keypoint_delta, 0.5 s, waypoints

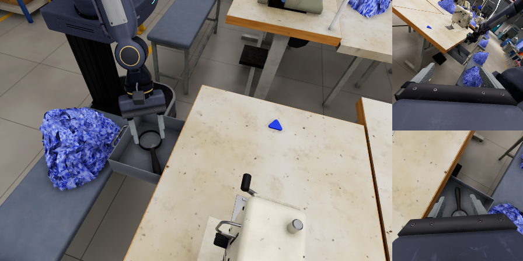R -102 532 377, 12 91 -40, -96 0 -29, 60. L 6 369 988, -3 32 -95, -90 -42 -11, 110. Camera 1342, 4 80 60, 100 -5 0

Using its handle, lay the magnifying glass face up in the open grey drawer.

R495483509509500504490500499 L500500500
